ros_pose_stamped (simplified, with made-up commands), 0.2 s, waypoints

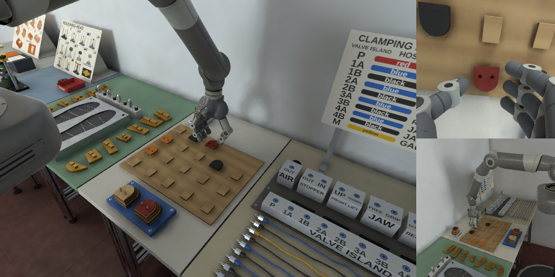R 680 -113 859, -1 1 -100, 13 99 0, 51, tips 0 -38 176, 30 36 178, 0 36 178, -30 36 178. Base. Camera -42 -445 1451, 72 35 -60, 44 -90 1
pose: {position: {x: 0.6798, y: -0.1128, z: 0.8589}, orientation: {x: -0.063, y: -0.998, z: -0.002, w: 0.004}}
gripper: {position: 0.0511}
thumb: {thumb_x: 0.0000, thumb_y: -0.0379, thumb_z: 0.1757}
index: {index_x: 0.0303, index_y: 0.0360, index_z: 0.1777}
middle: {middle_x: 0.0000, middle_y: 0.0365, middle_z: 0.1785}
ring: {ring_x: -0.0303, ring_y: 0.0358, ring_z: 0.1778}
base: {forward: 0.0000, left: 0.0000, turn_left: 0.000}

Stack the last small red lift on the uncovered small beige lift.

pose: {position: {x: 0.6797, y: -0.1124, z: 0.8586}, orientation: {x: -0.063, y: -0.998, z: -0.004, w: -0.001}}
gripper: {position: 0.0513}
thumb: {thumb_x: 0.0000, thumb_y: -0.0382, thumb_z: 0.1757}
index: {index_x: 0.0303, index_y: 0.0353, index_z: 0.1776}
middle: {middle_x: 0.0000, middle_y: 0.0362, middle_z: 0.1785}
ring: {ring_x: -0.0303, ring_y: 0.0359, ring_z: 0.1778}
